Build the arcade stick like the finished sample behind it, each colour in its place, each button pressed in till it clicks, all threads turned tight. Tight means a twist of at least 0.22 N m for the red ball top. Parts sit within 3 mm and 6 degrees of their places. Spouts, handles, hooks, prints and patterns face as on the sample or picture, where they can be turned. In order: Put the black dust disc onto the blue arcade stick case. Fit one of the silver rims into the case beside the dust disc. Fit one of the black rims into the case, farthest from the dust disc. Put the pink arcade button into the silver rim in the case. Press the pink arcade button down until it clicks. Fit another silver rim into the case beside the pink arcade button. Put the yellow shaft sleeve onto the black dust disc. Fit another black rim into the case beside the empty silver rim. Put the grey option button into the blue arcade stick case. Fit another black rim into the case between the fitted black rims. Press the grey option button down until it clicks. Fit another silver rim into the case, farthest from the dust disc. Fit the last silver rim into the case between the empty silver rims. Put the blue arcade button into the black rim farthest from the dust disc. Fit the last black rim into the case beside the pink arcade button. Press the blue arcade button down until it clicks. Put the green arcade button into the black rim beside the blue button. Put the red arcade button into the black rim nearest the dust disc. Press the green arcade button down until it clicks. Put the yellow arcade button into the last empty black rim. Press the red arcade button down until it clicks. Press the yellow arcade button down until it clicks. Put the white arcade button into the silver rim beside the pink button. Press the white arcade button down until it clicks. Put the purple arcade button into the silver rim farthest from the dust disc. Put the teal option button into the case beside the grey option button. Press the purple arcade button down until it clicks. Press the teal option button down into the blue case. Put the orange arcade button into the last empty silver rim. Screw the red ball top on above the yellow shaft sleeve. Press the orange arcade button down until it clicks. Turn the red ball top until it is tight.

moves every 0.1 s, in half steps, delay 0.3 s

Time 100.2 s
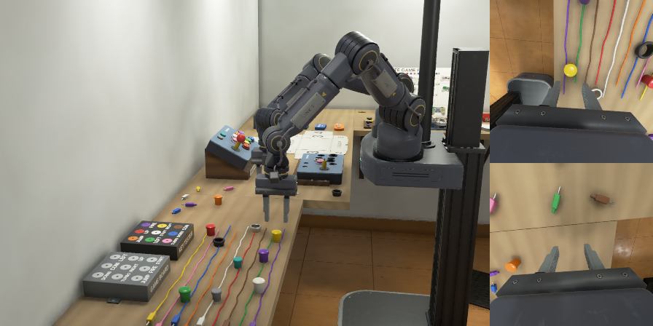C517 R516655685500600500598500479050e564564739 L518655611500600500402500521042e572539618

L501500497 B502534500
B503545500
B504555500
B504561500
B504566500
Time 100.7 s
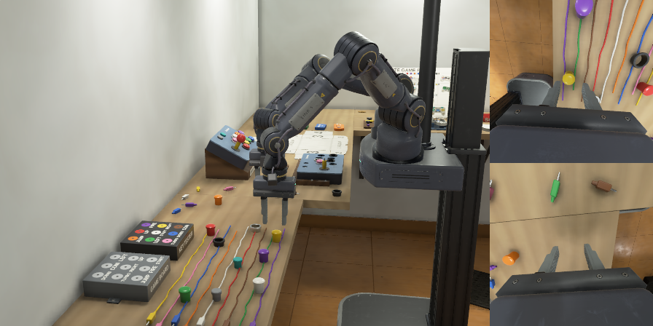C517 R514655677500600500598500479050e562564731 L516655604500600499402500521042e570540610

B505567501
R503498503 B505567501
B505563500
B504557500
B504550500
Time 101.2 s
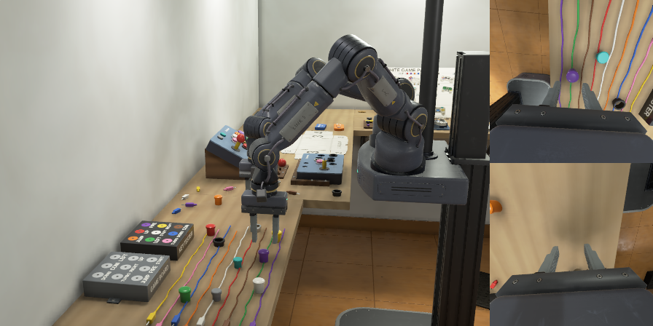C517 R506655646500600500598500479050e553564701 L507655573500600500402500521042e562540580

B503541500
B502530500
B501517501
B502509500
B508511500
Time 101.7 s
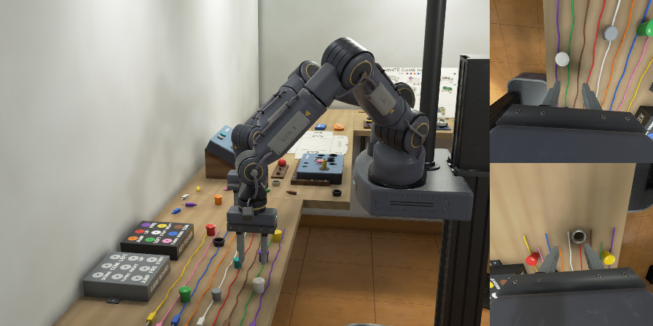C517 R498655619500600500598500479050e545564674 L499655545500600500402500521042e554539553

B518523500
B527534500
B531538500
B528535500
B520526501
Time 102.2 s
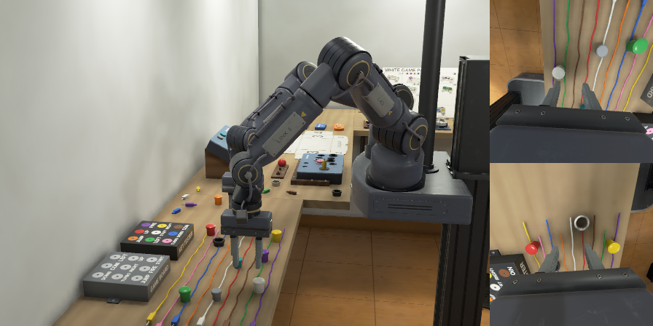C517 R493654612499600500598501480050e540564666 L495654539500600499402500521042e548539545

B509511500
hold
hold
hold
hold
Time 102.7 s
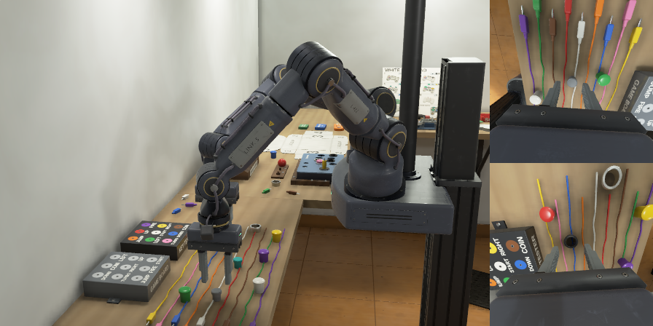C517 R477655598500600500598500480050e525564654 L479655525500600500402500520042e534539533

hold
hold
hold
hold
hold
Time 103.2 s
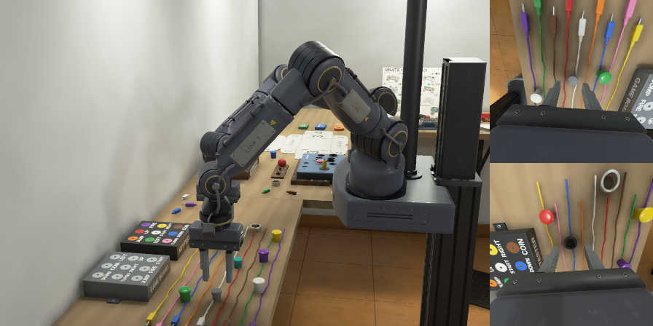C517 R478655600500600500598500480050e526564654 L480655526500600500402500520042e534539533

R500510500 L501508502
R500524500 L499520503
R500540500 L497532503
R498544501 L497536503
R500534500 L501526502
R500516500 L503514501
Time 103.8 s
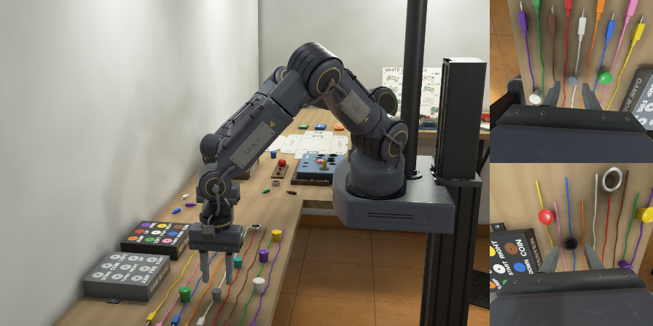C517 R478657599500600500598500480050e525566653 L480657526500600500402500521042e533541533

R503504501
hold
hold
R503498501500500500460 L501498502500500500460
R503498501500500500460 L501498502500500500460
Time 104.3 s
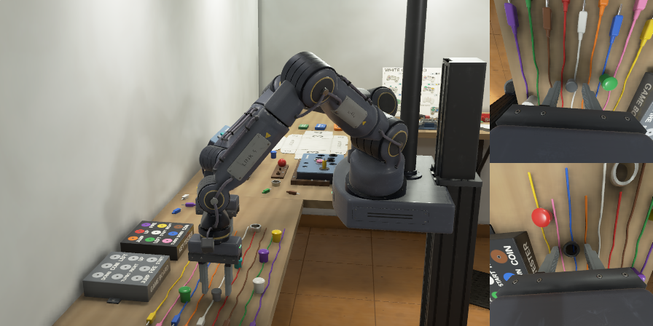C517 R477664599500600500598500480050e525571652 L479663526500600500402500520042e530545532

R503498501500500500460 L503498501500500500460
hold
R503498501500500500466 L503498501500500500462
hold
hold
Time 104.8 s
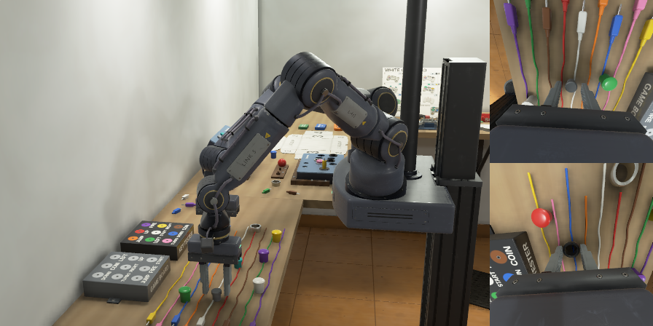C517 R477665599500600500598500480033e525571652 L479663526500600500402500520031e530545532

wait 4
R503484501 L503484501
R503468503 L503470503
R508450512 L504452511
R515442526 L507446525
R528448550 L511452549
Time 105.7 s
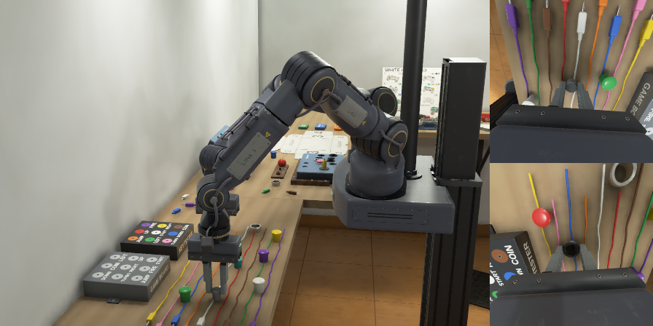C517 R477663599500600500598500480033e525571652 L479661526500600500402500520023e531544532

R541460575 L516466577
R550470591 L520478595
R554470596 L521480605
R557472599 L523482609
R557474599 L521482611
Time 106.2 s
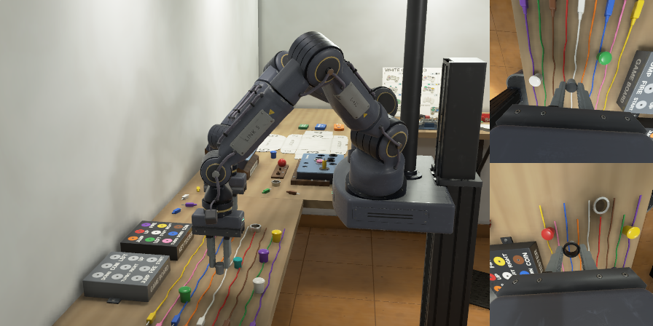C517 R484651611500600500598500480033e526555662 L481651538500600500402500520023e534535537

R555476599 L523484609
R555478599e536452579 L523484609
R558480601 L521486611
R558480601 L521488611
R557482599 L523490609
